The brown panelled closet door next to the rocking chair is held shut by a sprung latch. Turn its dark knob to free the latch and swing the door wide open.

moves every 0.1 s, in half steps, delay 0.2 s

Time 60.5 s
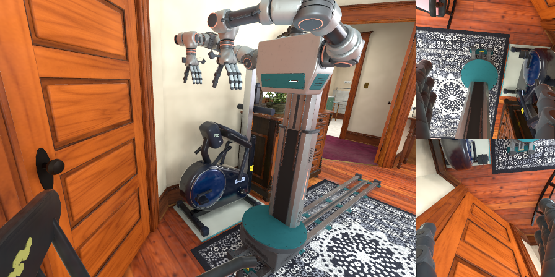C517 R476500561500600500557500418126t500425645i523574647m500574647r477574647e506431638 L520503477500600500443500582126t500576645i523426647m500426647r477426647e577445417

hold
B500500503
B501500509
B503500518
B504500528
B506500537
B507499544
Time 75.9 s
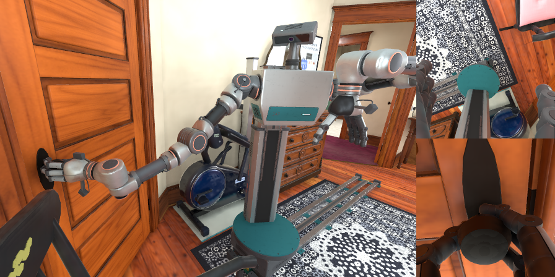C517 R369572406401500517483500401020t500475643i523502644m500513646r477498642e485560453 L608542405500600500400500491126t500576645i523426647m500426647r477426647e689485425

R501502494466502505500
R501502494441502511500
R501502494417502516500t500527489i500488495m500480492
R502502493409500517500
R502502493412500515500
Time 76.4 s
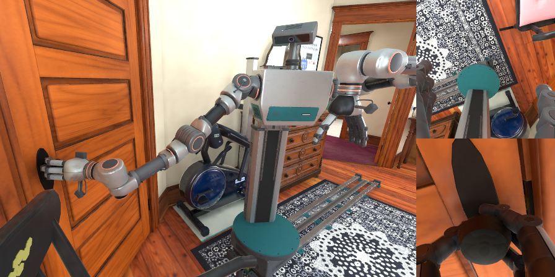C517 R369572406402500517483474405021t500475643i523501644m500513646r477498642e483559455 L608542405500600500400500491126t500576645i523426647m500426647r477426647e689485425

R501502492435502510500
R501502492460502507500
R506502491480500503500
R513502491
R522500489496498498500
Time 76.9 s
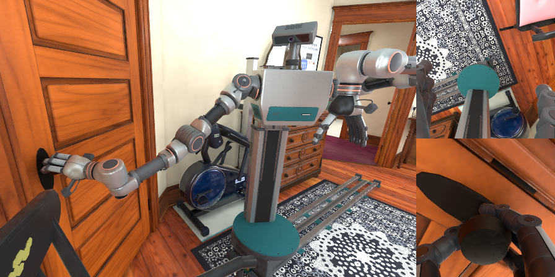C517 R369572407402500517490420441020t500475643i523501644m500513646r477498642e483560455 L608542405500600500400500491126t500576645i523426647m500426647r477426647e689485425

R533500488497496500500i500490496m500480491
R545500487497496500500
R555500487497494500500
R567502486499492498500e551552519
R578500488502490499500
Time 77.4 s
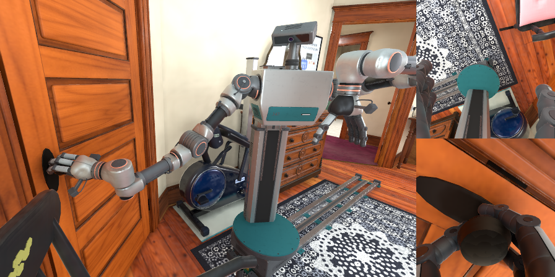C517 R375572406401500513493419442020t500475643i523500644m500513645r477498643e487568460 L608542405500600500400500491126t500576645i523426647m500426647r477426647e689485425

R589500489506488498500
R597500494510488497500
R604500496514486499500
R606500499520486500500
R607500504523486501500
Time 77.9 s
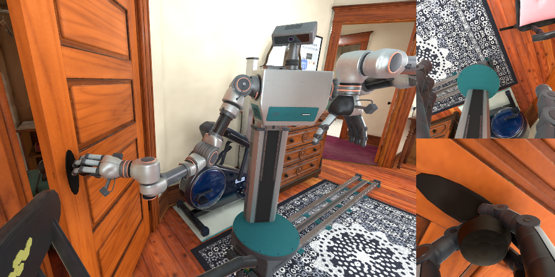C517 R396572405400500500500422437020t500475643i523500644m500513645r477498643e502584471 L608542405500600500400500491126t500576645i523426647m500426647r477426647e689485425

R605500508526486501500
R604500510526486501500
R604500513525486504500
R603500519525486504500
R603500522525486504500
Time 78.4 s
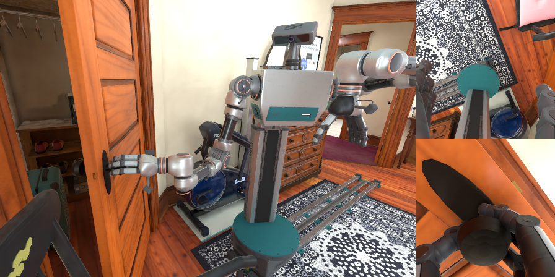C517 R425572407401500484513439421020t500475643i523500644m500513645r477498643e519595487 L608543405500600500400500491126t500576645i523426647m500426647r477426647e689485425

R602500527525486507500
R601500530526486508500
R599500534526488508500
R596500536524486509500
R593500539524486509500e536488580
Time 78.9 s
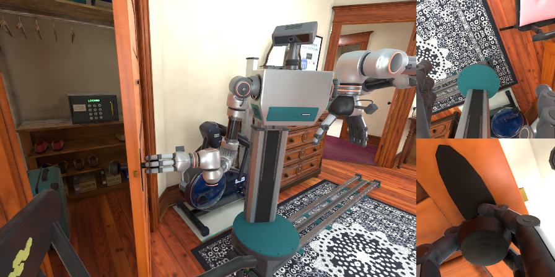C517 R452572414405500468530462412020t500475643i523501645m500513645r477498642e533598508 L608543405500600500400500491126t500576645i523426647m500426647r477426647e689485425

R588500539524488509500e532484578
R578500539523490511500
R569500536520490510500
R558500532516492508500
R547500527513494508500
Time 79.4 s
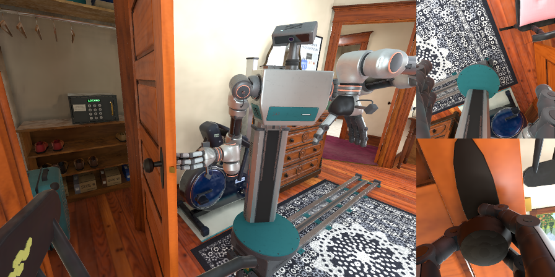C517 R477572425411500454545487412020t500476643i523501645m500513645r477498642e542594531 L608543405500600500400500491126t500576645i523426647m500426647r477426647e689485425

R537500523509496506500
R529500519505498504500m500479491r500495498
R521500512504500502500
R512500506504500502500
R504500502
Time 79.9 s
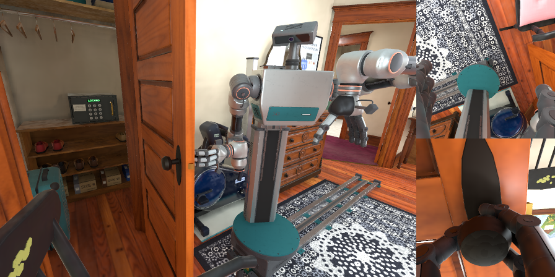C517 R489572433415500447553498415020t500476643i523501645m500513645r477497642e546589544 L608543405500600500400500491126t500576645i523426647m500426647r477426647e689485425

hold
hold
R502500499
R502500496 B500501499
R501500492501502502500 B499502497
R502500489 B498503496
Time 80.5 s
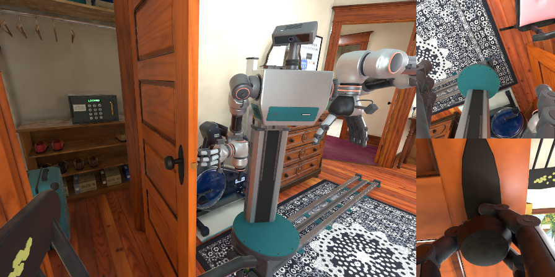C517 R491572433416500446554499416020t500476643i523501645m500513645r477498643e546588546 L608543405500600500400500491126t500576645i523426647m500426647r477426647e689485425

R500500487503502500500 B498504495
R501500484503500500500 B497504494
R500500480 B497505493
R500500477503500500500 B497507492
R502500473503498500500 B496507490
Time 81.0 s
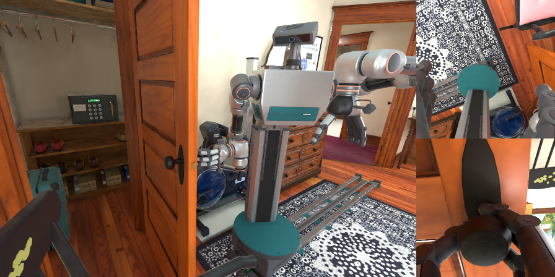C517 R491572433416500446554499416020t500476643i523501645m500513645r477498643e547589546 L608543406500600500400500492126t500576645i523426647m500426647r477426647e689485425

R502500470 B495508489
R501500469503498500500 B495509488
R501500466503498500500 B494509488
R502500462501498502500e491514464 B493509487
R501500460501496502500e486514462 B493511486
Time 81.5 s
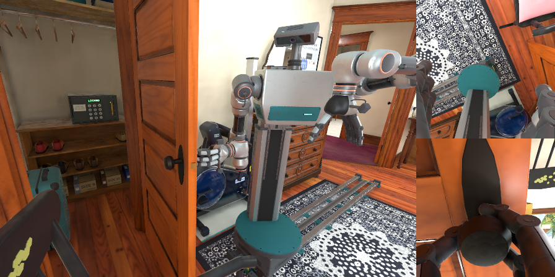C517 R491572433416500446554499416020t500476643i523501645m500513645r477498643e550592545 L607543409500600500400500496126t500576645i523426647m500426647r477426647e689485424

R501500457503496500500e492514460 B493511484
R502500453503496500500e494512457 B492511484
R501500453501496499500e492510456 B492512483
R502500452501496499500 B492513483
R504500449503496500500i500489494r500493496 B491512482
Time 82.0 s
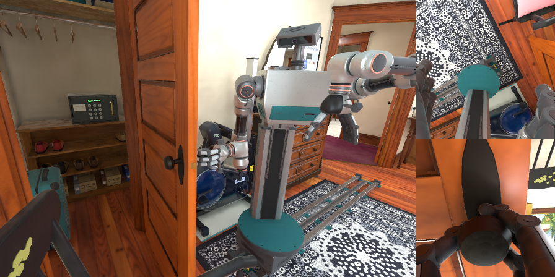C517 R490572433416499446554499416019t500476643i523501645m500513645r477498643e552595544 L606543413500600500400500502126t500576645i523426647m500426647r477426647e688485424

R504500446503496500500 B490512482
R503500446501496501500 B490513482
R504500445501494501500 B490513481
R504500443503494500500i500491496 B489513481
R505500442503494500500 B489513481
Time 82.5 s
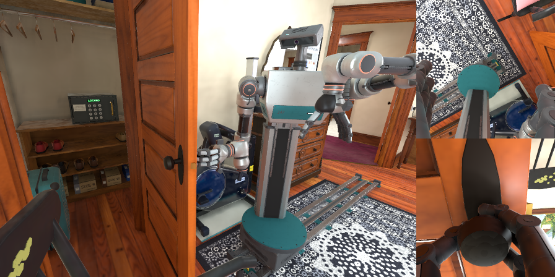C517 R490572433415499447553499415020t500476643i523501644m500513645r477498643e556597542 L604543419500600500400500509126t500576645i523426647m500426647r477426647e688484424

R504500442503494500500 B489513481
R506500441501494498500 B489512481
R505500441500496500500 B489512481
R505500440502496501500 B488512481
R506500441503494500500 B488512481
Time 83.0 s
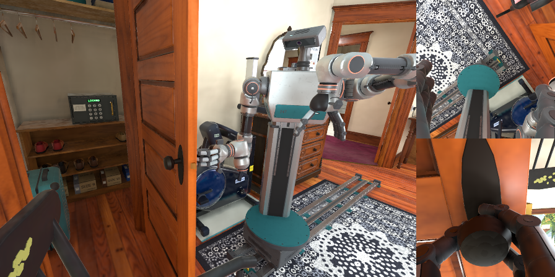C517 R490572433416500446554499416019t500476643i523501644m500513645r477498642e560598541 L603543426500600500401500516126t500576645i523426647m500426647r477426647e687484425

R507500445503494500500 B489512482
R507500443503496500500 B489511482
R507500443502496501500 B489510482
R506500446502496501500 B489509483
R506500448501496498500 B489509484
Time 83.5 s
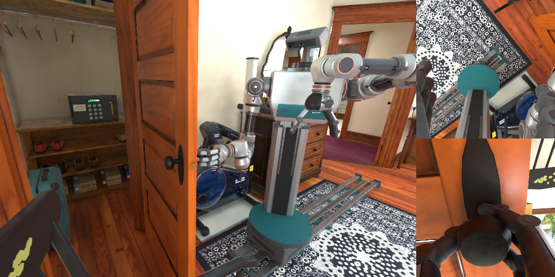C517 R490572433416500446554499416019t500476643i523501644m500513645r477497642e564598540 L603543434500600500403500523126t500576645i523426647m500426647r477426647e686484427

R506500451501496498500 B490509485
R506500454503496499500 B491508486
R506500457502496501500 B491507486
R507500458502498501500 B491507487
R506502462503498499500 B492507488
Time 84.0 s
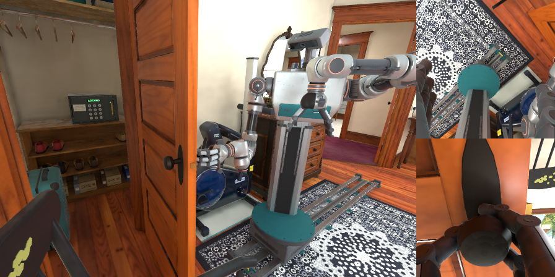C517 R490572433416500446554499416019t500476643i523501644m500513645r477498642e566596539 L602542440500600500404500529126t500576645i523426647m500426647r477426647e684484428

R507500465503498499500 B493505489
R506500469 B493505491
R502502471500500500500 B494505492
R505500475500498500500m500478490r500494497 B495504492
R505500478 B496503493
